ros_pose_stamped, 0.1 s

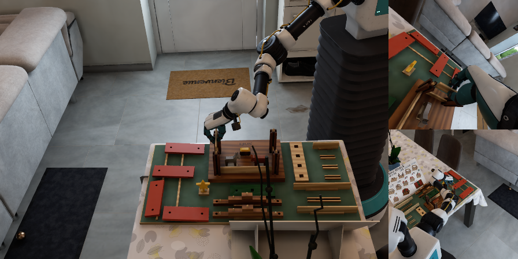R 272 -757 180, -11 3 -99, -32 -95 1, 1, tips 15 37 124, 25 53 125, 7 55 125, -10 43 56, -22 41 51. Base. Camera 1407 -979 1254, -75 9 -66, 20 98 -9
pose: {position: {x: 0.2724, y: -0.7574, z: 0.1802}, orientation: {x: -0.985, y: 0.163, z: 0.056, w: 0.005}}
gripper: {position: 0.0014}
thumb: {thumb_x: 0.0151, thumb_y: 0.0374, thumb_z: 0.1242}
index: {index_x: 0.0246, index_y: 0.0532, index_z: 0.1254}
middle: {middle_x: 0.0069, middle_y: 0.0546, middle_z: 0.1250}
ring: {ring_x: -0.0099, ring_y: 0.0432, ring_z: 0.0557}
little: {little_x: -0.0216, little_y: 0.0415, little_z: 0.0512}
base: {forward: 0.0000, left: 0.0000, turn_left: 0.000}

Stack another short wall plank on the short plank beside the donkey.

pose: {position: {x: 0.2735, y: -0.7577, z: 0.1760}, orientation: {x: -0.985, y: 0.164, z: 0.055, w: 0.004}}
gripper: {position: 0.0005}
thumb: {thumb_x: 0.0162, thumb_y: 0.0500, thumb_z: 0.1197}
index: {index_x: 0.0229, index_y: 0.0476, index_z: 0.1237}
middle: {middle_x: 0.0062, middle_y: 0.0494, middle_z: 0.1224}
ring: {ring_x: -0.0101, ring_y: 0.0435, ring_z: 0.0555}
little: {little_x: -0.0212, little_y: 0.0414, little_z: 0.0513}
base: {forward: 0.0000, left: 0.0001, turn_left: 0.000}
